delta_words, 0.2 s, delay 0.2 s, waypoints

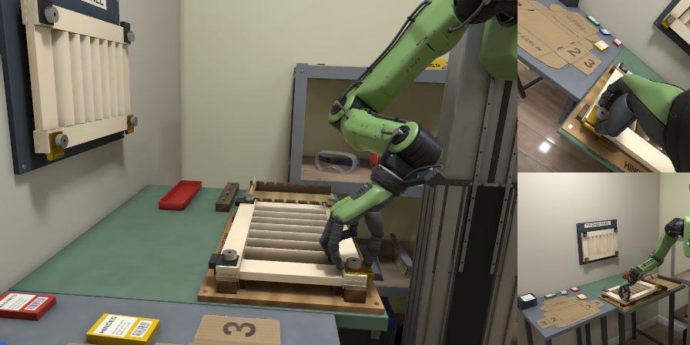R 177 303 636, 6 100 -4, -100 5 -4, 35, tips 14 22 124, 25 72 125, 5 71 125, -10 41 60. Base. Camera 364, 1 23 97, 100 -4 0

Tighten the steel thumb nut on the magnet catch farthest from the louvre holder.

R right 0 tipaway 0 close 1t501500501i499499500m501500501r500500506
